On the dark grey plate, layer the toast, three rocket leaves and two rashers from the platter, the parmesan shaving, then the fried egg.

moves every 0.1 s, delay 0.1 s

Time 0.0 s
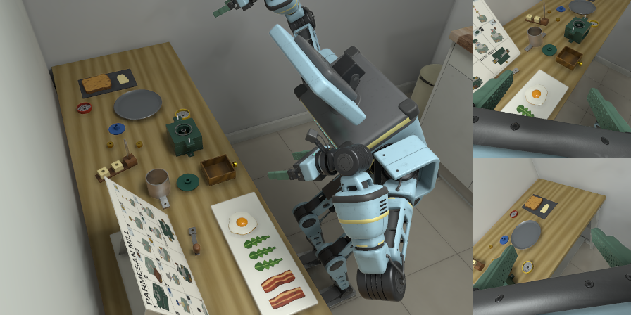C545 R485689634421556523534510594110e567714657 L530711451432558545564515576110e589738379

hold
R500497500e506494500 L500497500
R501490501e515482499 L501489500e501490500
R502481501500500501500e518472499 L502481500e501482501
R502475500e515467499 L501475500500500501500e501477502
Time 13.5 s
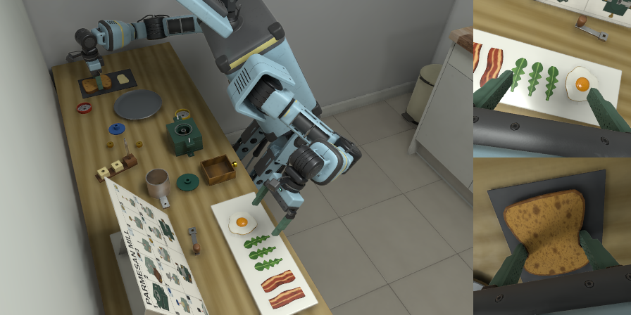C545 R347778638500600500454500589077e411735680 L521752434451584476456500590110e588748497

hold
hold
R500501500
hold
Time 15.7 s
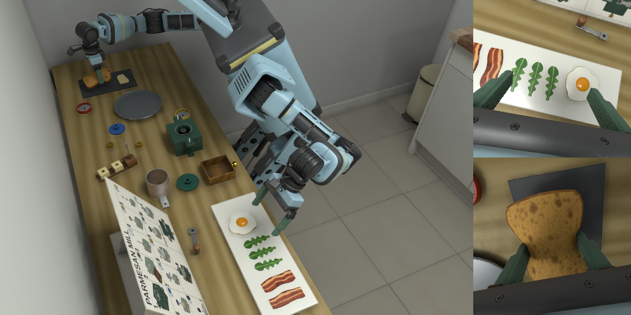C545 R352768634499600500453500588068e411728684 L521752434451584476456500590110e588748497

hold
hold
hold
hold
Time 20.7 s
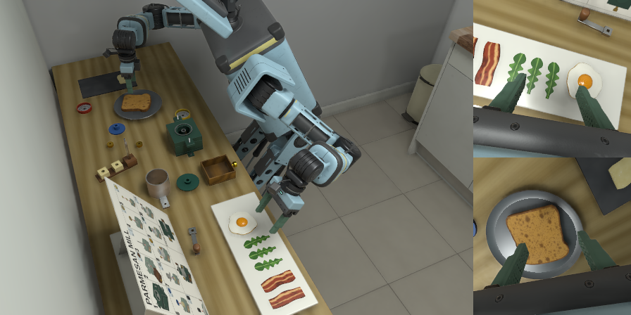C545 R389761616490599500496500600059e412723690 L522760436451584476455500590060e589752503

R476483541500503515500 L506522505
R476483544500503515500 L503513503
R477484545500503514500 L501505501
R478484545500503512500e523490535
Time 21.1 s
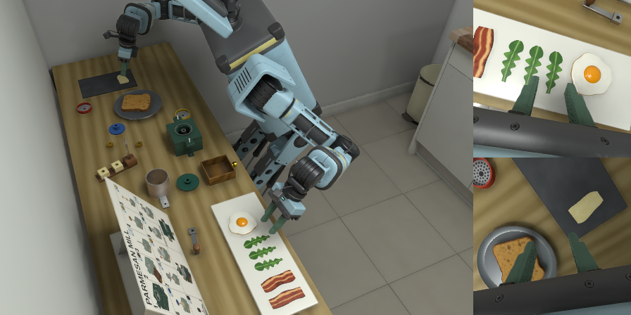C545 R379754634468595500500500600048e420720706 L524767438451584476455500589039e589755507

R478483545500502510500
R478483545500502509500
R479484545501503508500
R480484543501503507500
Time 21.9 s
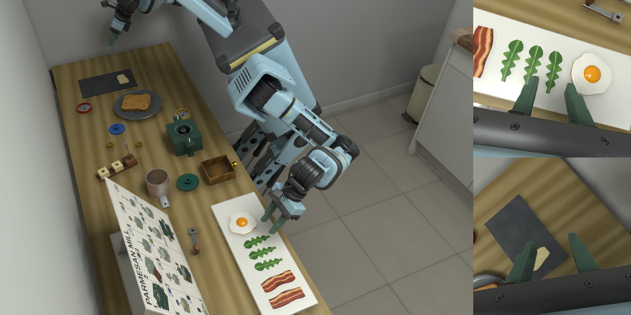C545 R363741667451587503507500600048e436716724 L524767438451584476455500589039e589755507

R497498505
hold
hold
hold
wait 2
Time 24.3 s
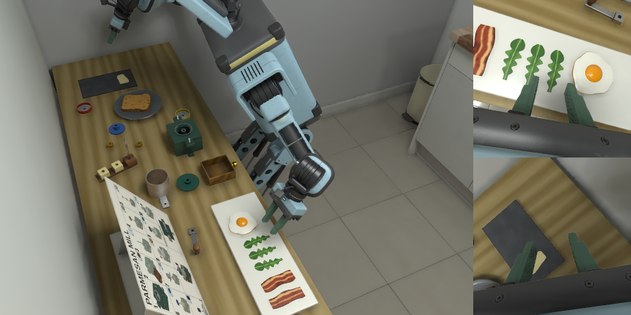C545 R363741669450586504508500600048e437715725 L524767438451584476455500589039e568775503

L493504498500500500497e505496501
L485508495500501500500e510492501
L477512493500502500500e513489498
L473514492500502500500e513487496
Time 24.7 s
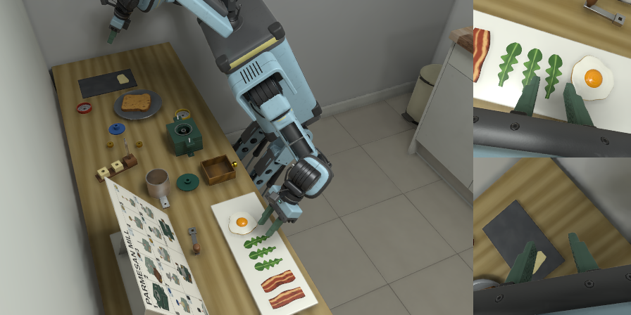C545 R363741669450586504508500600048e437715725 L518770436451584476456500590036e572772502

L479513494500502500500e510489497
L488511496e506494500
L495511498e503500504
R500500500 L498511499e501503505
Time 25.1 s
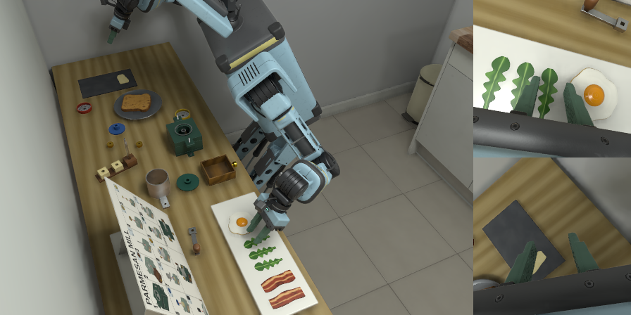C545 R363741669450586504508500600048e437715725 L512776434451584477458500591036e575769502

L500511500
L500510500
L500506500
hold
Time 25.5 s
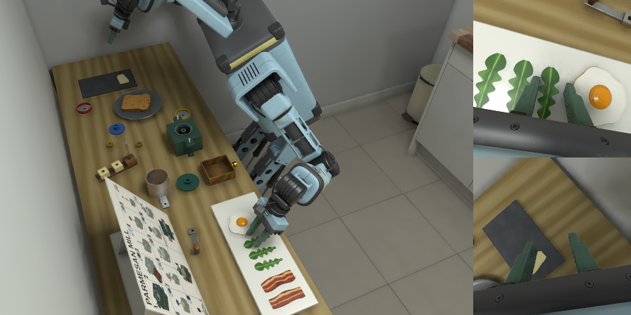C545 R363741669450586504508500600048e437715725 L512780434451584477458500591036e575770504

hold
L500503500
L500506500
hold
hold
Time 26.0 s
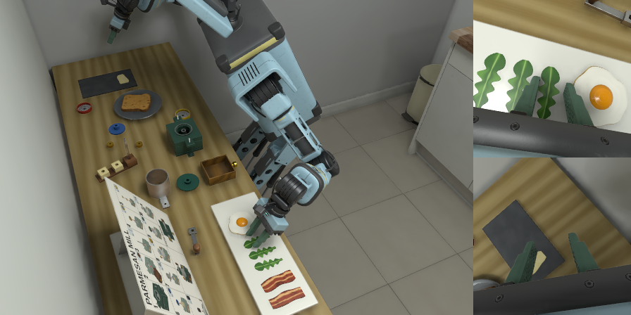C545 R363741669450586504508500600048e437715725 L512780434451584477458501591036e575770504

L500506499501500500500
hold
hold
L500507499
L500509500500500499500
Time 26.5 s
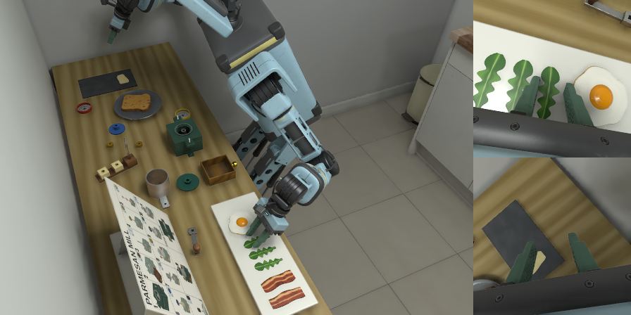C545 R363741670450586504508500600048e437715725 L512780434450583476458501591036e575770504

hold
hold
L500507499
L500505499
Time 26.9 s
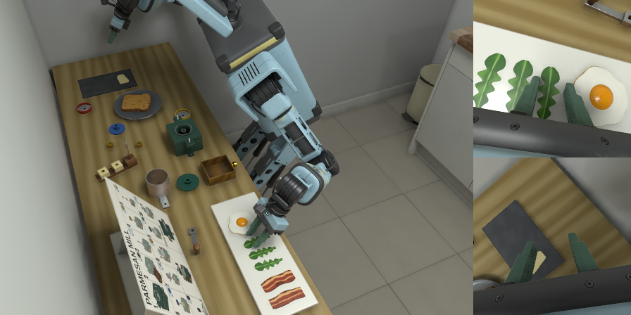C545 R363741670450586504508500600048e437715725 L512780434450583476458501591036e575771505

L500503500
L500501500500500499500
hold
L500501500
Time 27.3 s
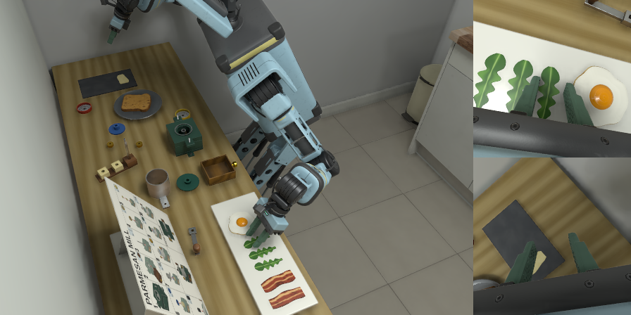C545 R363741669450586504508500600048e437715725 L512780434451584476458502591036e575770504

hold
hold
L500500500500500500487
hold
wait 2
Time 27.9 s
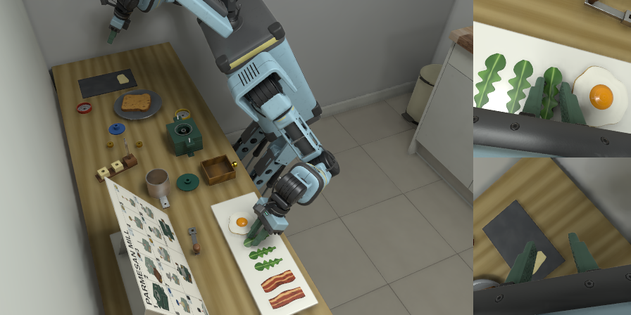C545 R363741669450586504508500600048e437715725 L512780434451584476458502591023e575770504

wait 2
L500497500
L500490500
L498481502
L495475507
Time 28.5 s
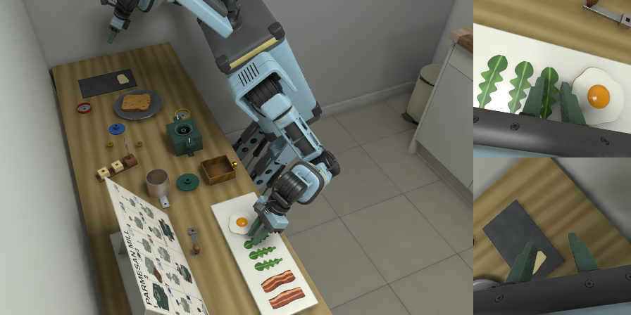C545 R363741669450586504508500600048e437715725 L512777434451584476458502591023e575770504

L493477511
L492486512
L493495510
hold
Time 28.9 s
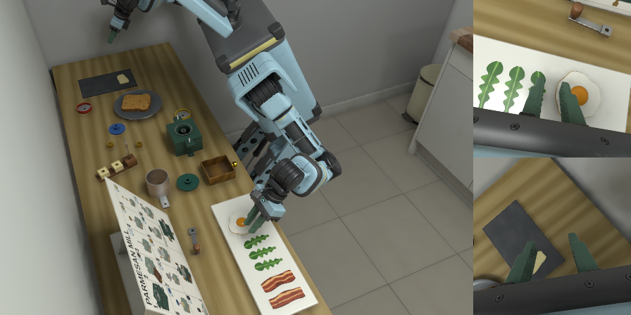C545 R363741669450586504508500600048e437715725 L509769439451584476458502591023e575767500

hold
hold
L507501500501500500513
L515502499
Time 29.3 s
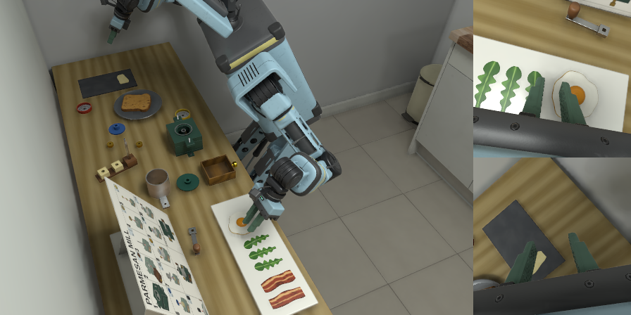C545 R363741669450586504508500600048e437715725 L509769439451584476458501591025e575767500

L523503498
L527504498e517492515
L524503499501500500500e517490513
L518502499
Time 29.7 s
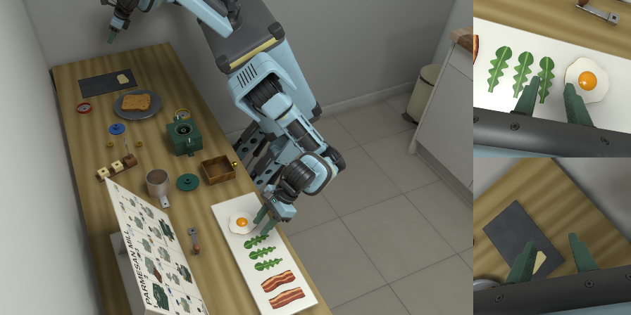C545 R363741669450586504508500600048e437715725 L520770438451584477458500591036e581765506

L509501499
hold
hold
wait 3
L499500500
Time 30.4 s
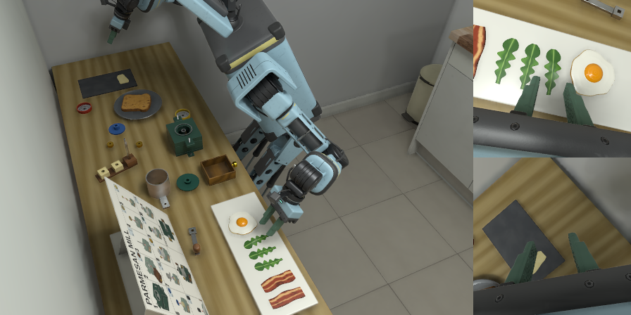C545 R363741669450586504508500600048e437715725 L522770438451584477458500591036e582765507

hold
hold
hold
L494504498500499500500
L488507495500497500500
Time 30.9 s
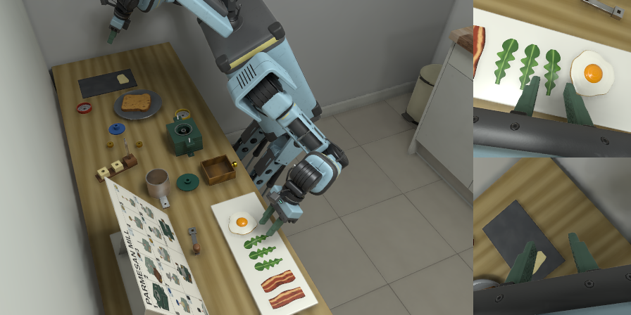C545 R363741669450586504508500600048e437715725 L522771438451584477458500591036e582765507

L482511491500496500500
L479513489500495501500
L482513491500496501500
L489511494
